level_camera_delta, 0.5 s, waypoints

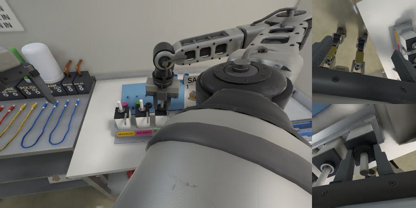R 23 375 351, 0 100 0, 99 0 -12, 35. L -272 202 162, 0 100 0, 49 0 87, 110. Base. Head -61 46. Camera 536, 0 72 70, 100 0 0

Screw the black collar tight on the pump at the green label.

R500500500500496501515 L500500500
